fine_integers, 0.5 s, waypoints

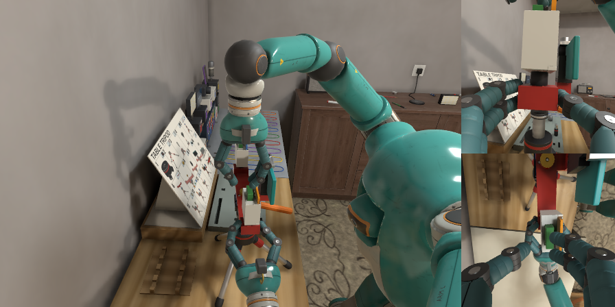R 466 121 404, -1 -1 -100, -99 -15 1, 22, tips 0 -18 145, 12 22 149, -12 21 148. L 444 121 275, 18 -92 34, -98 -19 0, 35, tips 0 27 145, 12 -26 146, -12 -25 146. Base. Camera 453 655 747, 6 -88 -47, -100 -8 1
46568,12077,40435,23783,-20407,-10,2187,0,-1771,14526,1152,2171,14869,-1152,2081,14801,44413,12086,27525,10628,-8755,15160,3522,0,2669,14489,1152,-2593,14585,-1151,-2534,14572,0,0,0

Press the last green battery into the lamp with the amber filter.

46025,11910,40327,23797,-20427,47,1780,0,-1760,14537,1151,1749,14639,-1151,1677,14672,44528,11837,27429,10712,-8720,15147,2072,0,-824,12900,1152,195,13500,-1151,366,13286,2,-5,1
